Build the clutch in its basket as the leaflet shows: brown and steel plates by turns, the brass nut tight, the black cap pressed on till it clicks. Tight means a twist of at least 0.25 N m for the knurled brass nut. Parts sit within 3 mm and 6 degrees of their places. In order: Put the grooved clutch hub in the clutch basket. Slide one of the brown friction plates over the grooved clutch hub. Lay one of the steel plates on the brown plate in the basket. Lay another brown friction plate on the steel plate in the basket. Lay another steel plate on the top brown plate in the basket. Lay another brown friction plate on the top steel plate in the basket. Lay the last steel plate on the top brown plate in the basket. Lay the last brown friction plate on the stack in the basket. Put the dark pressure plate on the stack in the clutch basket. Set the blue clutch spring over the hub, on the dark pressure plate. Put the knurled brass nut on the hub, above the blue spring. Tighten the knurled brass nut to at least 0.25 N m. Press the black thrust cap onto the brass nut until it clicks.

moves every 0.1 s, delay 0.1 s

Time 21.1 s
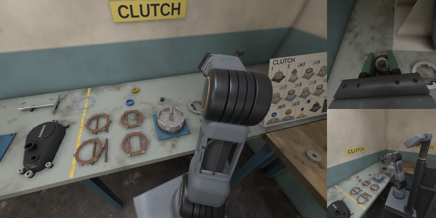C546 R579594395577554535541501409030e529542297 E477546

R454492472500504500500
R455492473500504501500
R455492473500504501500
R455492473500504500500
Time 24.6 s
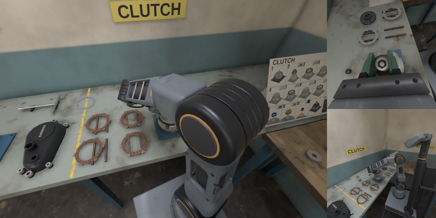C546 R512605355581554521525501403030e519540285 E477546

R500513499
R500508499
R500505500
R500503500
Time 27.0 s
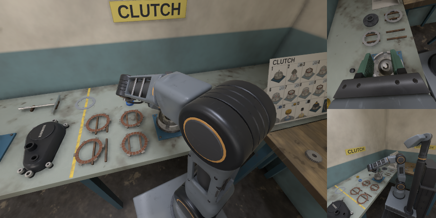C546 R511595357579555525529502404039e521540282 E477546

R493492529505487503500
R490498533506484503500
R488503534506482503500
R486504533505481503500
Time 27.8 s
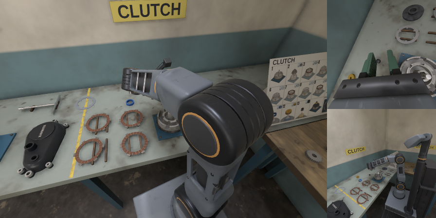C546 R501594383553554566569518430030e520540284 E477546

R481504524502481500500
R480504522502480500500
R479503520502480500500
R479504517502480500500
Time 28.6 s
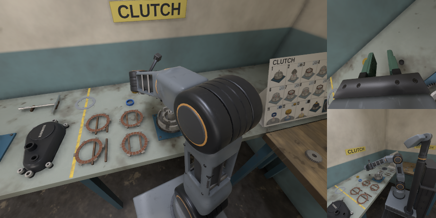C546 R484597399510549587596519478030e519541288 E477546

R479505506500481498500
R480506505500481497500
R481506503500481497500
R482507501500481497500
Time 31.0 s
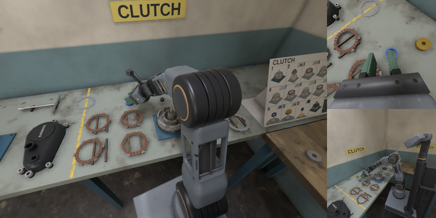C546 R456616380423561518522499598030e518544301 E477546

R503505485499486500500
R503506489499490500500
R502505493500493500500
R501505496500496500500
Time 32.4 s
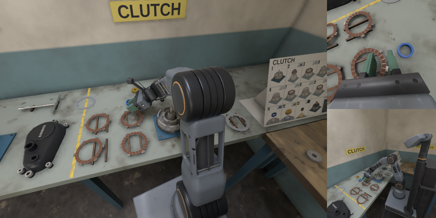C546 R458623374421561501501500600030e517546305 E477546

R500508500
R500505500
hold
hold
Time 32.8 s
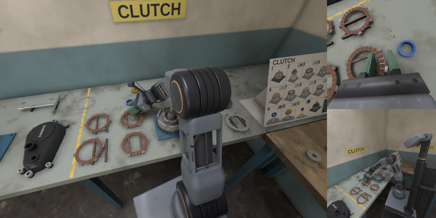C546 R458626374421561501501500600030e517546307 E477546

R500500500500500500470
hold
hold
hold
hold
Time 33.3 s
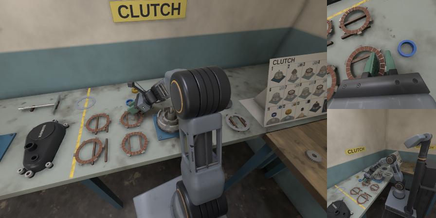C546 R458626374421561501501500600012e517546307 E477546

hold
hold
hold
R502490500
R506478499
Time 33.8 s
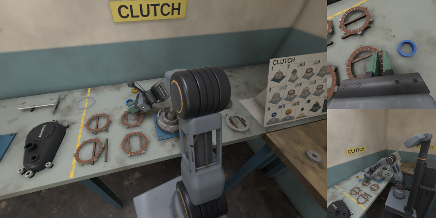C546 R458626374421561501501500600010e517546306 E477546

R516468497
R526463496501500500500
R534461495
R537462493501500500500
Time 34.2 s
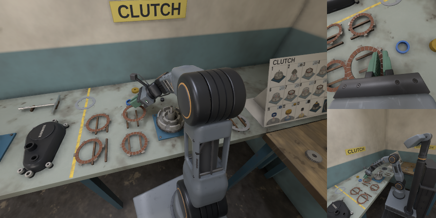C546 R466611372421561502502498600010e522542296 E477546

R539462493502500500500
R540463493
R540470494501499500500
R539478494501499500500
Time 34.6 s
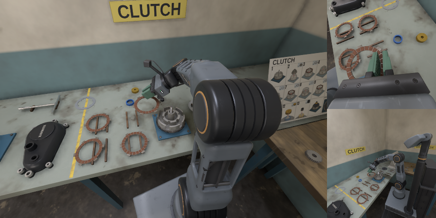C546 R483596369421561504502496600010e526540286 E477546

R537492494502500500500
R534507494
R529523495501500500500
R523533496
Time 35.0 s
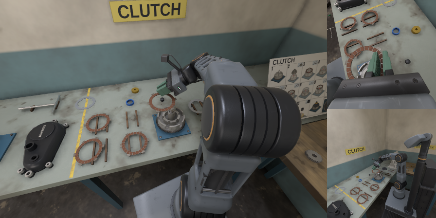C546 R499594367421561505502493600010e527540284 E477546

R516532497
R510524498
R505515499
R501509500
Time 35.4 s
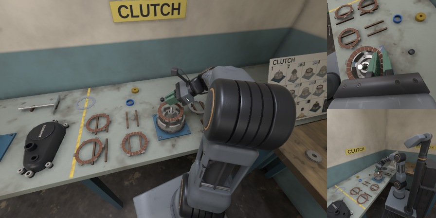C546 R505606366421561505502493600010e529540288 E477546

R500505500
hold
hold
hold
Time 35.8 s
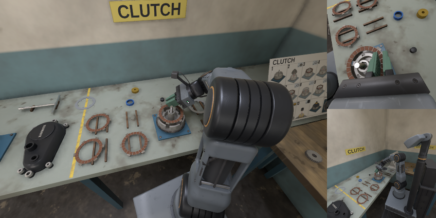C546 R505608366421561505502493600010e529540288 E477546

hold
R500503499501499500500
R501506499
R501506499501500500500
R500505500
R500503500
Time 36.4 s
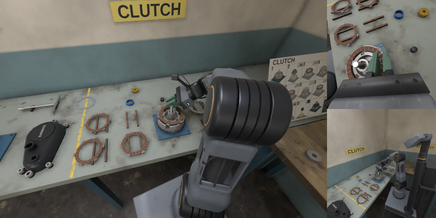C546 R505610365421561506501492600010e529540289 E477546

R500502500
hold
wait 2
R500500500499500500500
R500500500499501500513
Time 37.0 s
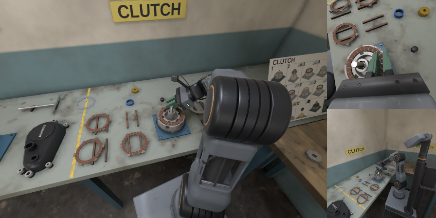C546 R505611365421561506501492600010e529541289 E477546

hold
R500500500
hold
hold
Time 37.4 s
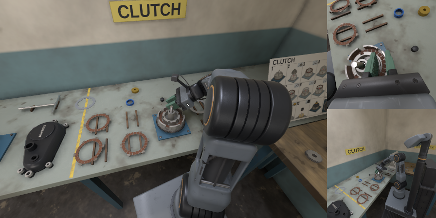C546 R505611365421561506502493600023e529541289 E477546

hold
R500491500
R501481501500501500500
R504476502500504500500
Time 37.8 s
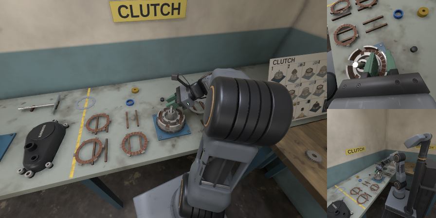C546 R505607365421561506502493600023e529540287 E477546

R509478504499507500500
R514483506499511500500
R517490509499514500500
R519497510499516501500
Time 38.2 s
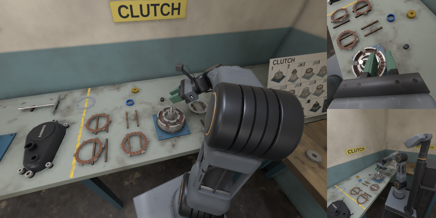C546 R511600368423561518517494598023e528540283 E477546

R521503510499517501507
R522506510499518500500
R522508510499519500500
R522510510500518500500
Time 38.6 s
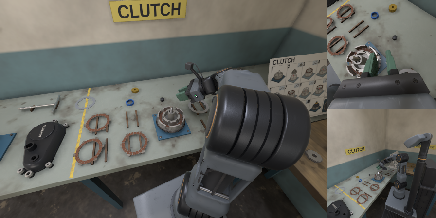C546 R520602372429561536543496590024e528539280 E477546

R522510510500518500500
R522510510499518500500
R523510509499518500500
R523510509499518500500
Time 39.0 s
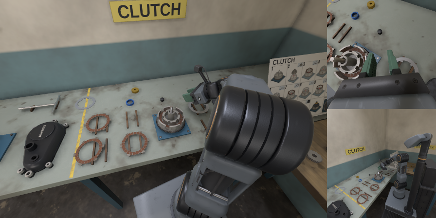C546 R530606376441561553565497576030e528539280 E477546

R523510509499518500500
R523510510499518500500
R523510510499518501500
R523509509500518501500
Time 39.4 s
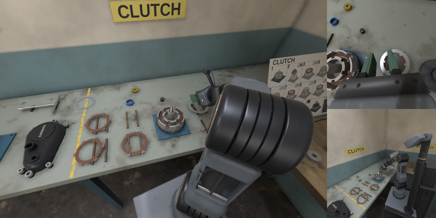C546 R540610381456561566583499556030e529539281 E477546

R523509508500518500500
R523510508499518500500
R523510509499518500500
R522509508500517500500
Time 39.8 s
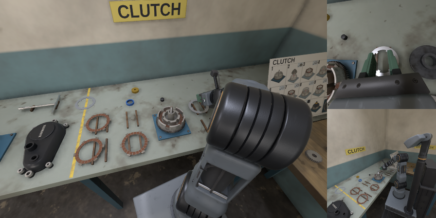C546 R550615384474561575595500532030e530540282 E477546

R519508506500514500500
R514508505500511501500
R511507504500509501500
R506506502500505500500
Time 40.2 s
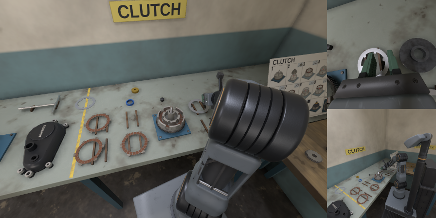C546 R556618387487561578599501515030e531540285 E477546

R503505501500502499500
R501504501500501500500
hold
hold
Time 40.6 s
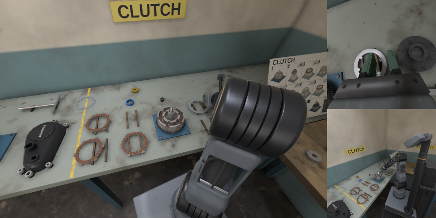C546 R557620387489561578599501513030e532540286 E477546

hold
R500500500
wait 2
R501506500
R502511500500501499500
R502513500
R500510500
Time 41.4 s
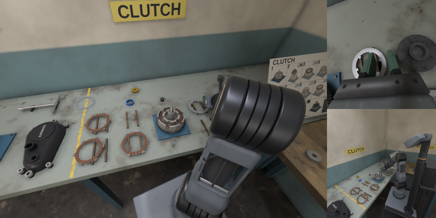C546 R558623387490561579599501512030e533541288 E477546

R500507500
R500505500
hold
hold
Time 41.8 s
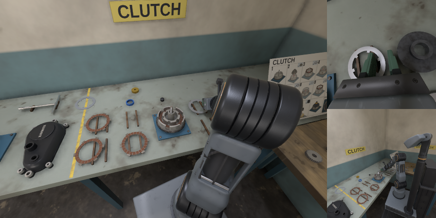C546 R558625387490561579599500512030e533541290 E477546

R500501500500500500470
hold
hold
hold
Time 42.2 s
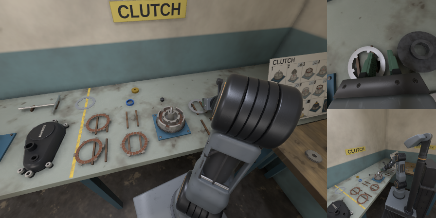C546 R558625387490561579599501512025e533541290 E477546

hold
hold
hold
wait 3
R499491500500499500500
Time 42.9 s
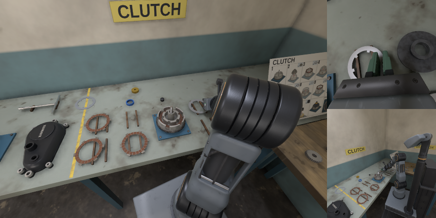C546 R558626387490561579599500512010e533541290 E477546

R495481498500497500500
R486471494500492500500
R477467490500487499500
R471467487501484499500
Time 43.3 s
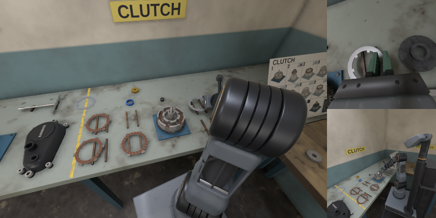C546 R554617385484561578598500520010e529540281 E477546

R468469486501482499500
R467470486500481499500
R467470486500481499500
R469472486501483499500
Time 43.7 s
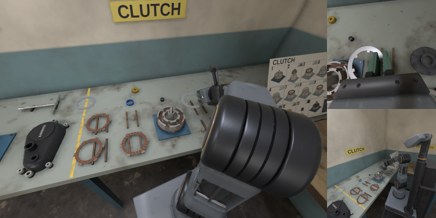C546 R540603379466561571589497545010e524539271 E477546

R472474487501484500500
R477480489501486500500
R481486491501489500500
R481493491501489500500
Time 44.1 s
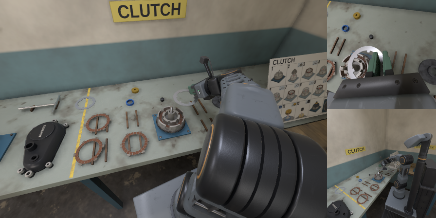C546 R529594374452561563578495563010e522540266 E477546

R479497490500488500500
R479499490500488500500
R480501491501489500500
R485506493501491500500
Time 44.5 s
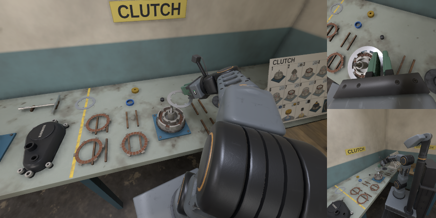C546 R521592370443561555566495575010e523540264 E477546

R488512494500493500500
R488521493500493500500
R486527492500492500500
R488526494500493500500
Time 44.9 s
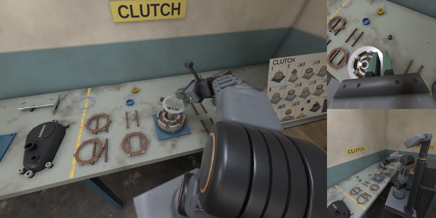C546 R515599367437560549557494582010e524540267 E477546

R492521496500495499500
R496514498
R499509499500499500500
hold
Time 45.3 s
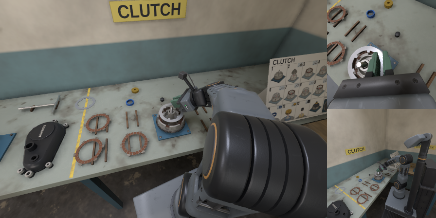C546 R512607365435561545552493585010e525540269 E477546

R501501500
R500500500
hold
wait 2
R500503499500501500500
